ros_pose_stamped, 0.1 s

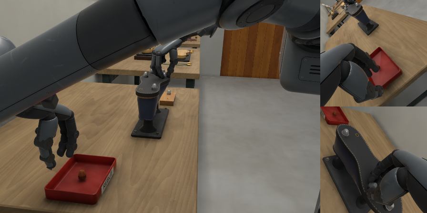R 502 -116 175, -1 0 -100, 73 68 -1, 10, tips 14 33 123, 25 59 124, 6 60 124, -14 43 56. L 512 450 136, -1 0 -100, -9 100 0, 30, tips 17 -24 123, 26 -70 125, 6 -70 125, -13 -40 67. Base. Camera 164 837 416, 33 -88 -34, -93 -36 2
right_pose: {position: {x: 0.5017, y: -0.1157, z: 0.1748}, orientation: {x: -0.400, y: -0.916, z: 0.002, w: 0.005}}
right_gripper: {position: 0.0100}
right_thumb: {thumb_x: 0.0144, thumb_y: 0.0328, thumb_z: 0.1230}
right_index: {index_x: 0.0245, index_y: 0.0586, index_z: 0.1243}
right_middle: {middle_x: 0.0056, middle_y: 0.0600, middle_z: 0.1241}
right_ring: {ring_x: -0.0136, ring_y: 0.0431, ring_z: 0.0561}
left_pose: {position: {x: 0.5123, y: 0.4501, z: 0.1360}, orientation: {x: 0.044, y: -0.999, z: -0.001, w: 0.003}}
left_gripper: {position: 0.0297}
left_thumb: {thumb_x: 0.0165, thumb_y: -0.0236, thumb_z: 0.1232}
left_index: {index_x: 0.0256, index_y: -0.0700, index_z: 0.1252}
left_middle: {middle_x: 0.0056, middle_y: -0.0698, middle_z: 0.1245}
left_ring: {ring_x: -0.0131, ring_y: -0.0400, ring_z: 0.0667}
base: {forward: 0.0000, left: 0.0000, turn_left: 0.000}

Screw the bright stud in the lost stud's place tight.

right_pose: {position: {x: 0.5008, y: -0.1148, z: 0.1726}, orientation: {x: -0.550, y: -0.835, z: -0.001, w: 0.002}}
right_gripper: {position: 0.0000}
right_thumb: {thumb_x: 0.0198, thumb_y: 0.0501, thumb_z: 0.1172}
right_index: {index_x: 0.0236, index_y: 0.0516, index_z: 0.1223}
right_middle: {middle_x: 0.0056, middle_y: 0.0528, middle_z: 0.1207}
right_ring: {ring_x: -0.0134, ring_y: 0.0432, ring_z: 0.0561}
left_pose: {position: {x: 0.5113, y: 0.4509, z: 0.1358}, orientation: {x: 0.044, y: -0.999, z: 0.000, w: 0.002}}
left_gripper: {position: 0.0303}
left_thumb: {thumb_x: 0.0164, thumb_y: -0.0236, thumb_z: 0.1232}
left_index: {index_x: 0.0257, index_y: -0.0701, index_z: 0.1251}
left_middle: {middle_x: 0.0056, middle_y: -0.0697, middle_z: 0.1245}
left_ring: {ring_x: -0.0133, ring_y: -0.0400, ring_z: 0.0668}
base: {forward: -0.0001, left: 0.0000, turn_left: 0.000}
